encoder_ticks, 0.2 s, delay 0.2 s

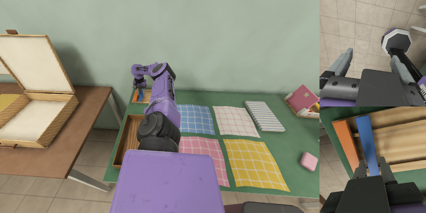R joints 55 95 89 52 -42 -76 62, 255 -787 48, 0 0 -100, -100 -1 0, 35. L joints 92 113 121 124 -2 -159 85, 271 472 351, 0 0 -100, 0 -100 0, 94. Torso joints 753. Base. Head -86 48. Camera 56 -79 688, 5 -67 -74, -100 -7 0
2674,3133,3065,2644,1565,1180,2749,35,3093,3336,3420,3461,2031,240,3015,94,753,0,0,2048,1070,2594

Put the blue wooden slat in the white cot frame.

2674,3124,3062,2634,1568,1183,2750,35,3093,3335,3421,3461,2031,240,3015,94,753,0,0,2048,1070,2594
